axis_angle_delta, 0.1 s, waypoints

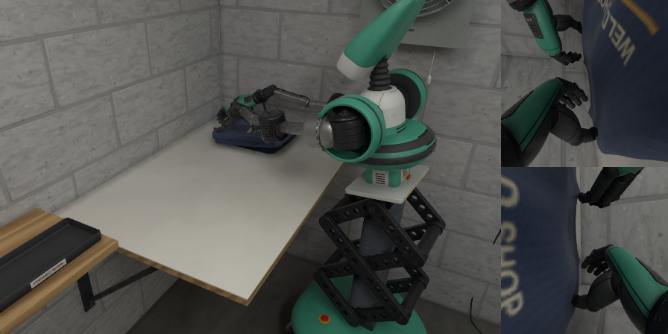R 815 -233 869, 53 -41 -74, 67 74 6, 52, tips 15 13 125, 21 80 125, 4 80 125, -13 81 121, -28 83 109. L 786 -44 867, 66 21 -72, -45 88 -15, 52, tips 15 -13 124, 21 -81 125, 4 -80 125, -12 -81 121, -27 -83 109. Base. Camera -364 1230 1563, 54 -70 -47, -79 -61 1

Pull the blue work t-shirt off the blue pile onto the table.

right position: 0.0 0.0 -0.4; rotation: 0.94 0.34 -0.03 0.6; gripper: 5.2; thumb: 0.0 0.1 0.1; ring: 0.0 0.0 0.0; little: 0.0 -0.1 0.1
left position: 0.0 0.0 -0.4; rotation: -0.06 0.63 0.78 0.8; gripper: 5.2; thumb: 0.0 0.2 0.0; index: 0.0 0.0 0.0; middle: 0.0 0.0 0.0; ring: 0.0 0.0 0.0; little: -0.1 0.0 0.0
base: 0.0 -0.1 0.0
